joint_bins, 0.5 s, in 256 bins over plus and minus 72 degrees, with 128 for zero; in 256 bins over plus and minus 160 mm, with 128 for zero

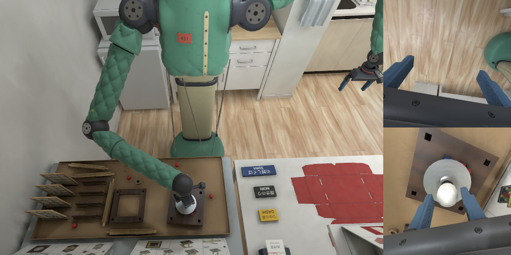R joints 44 28 -68 98 50 -92 120, 697 -45 131, 0 -1 -100, 86 51 -1, 47. L joints 26 127 -91 114 115 -28 -28, 150 848 316, 0 0 -100, 0 -100 0, 110. Torso joints 945. Base. Camera 983 25 1146, -57 -4 -82, -2 100 -3

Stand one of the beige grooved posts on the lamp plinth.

130 137 128 140 128 128 121 82 128 128 128 128 128 128 128 255 127 128 128 128
